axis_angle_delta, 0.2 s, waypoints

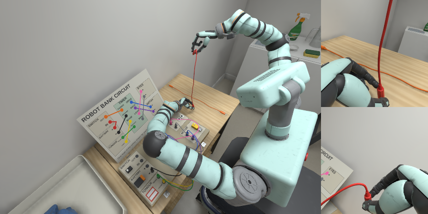R 561 -131 1189, 23 45 -87, 90 24 36, 1, tips 12 29 105, 13 50 105, 5 37 55. L 505 -67 877, -60 -52 -61, -69 72 7, 12, tips 13 -22 104, 13 -56 105, 5 -37 62. Base. Camera 221 446 1568, 48 -43 -77, -74 -67 -9

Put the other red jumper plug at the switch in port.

right position: 0.0 0.0 0.0; gripper: 0.0; thumb: 0.0 0.6 -0.1; index: 0.0 -0.5 -0.1; middle: 0.0 0.0 0.0
left position: -0.2 -0.1 0.0; rotation: -0.61 0.07 0.79 0.1; gripper: 1.1; thumb: 0.0 0.0 0.0; index: 0.0 0.1 0.0; middle: 0.0 0.0 0.0
base: 0.0 0.0 0.0
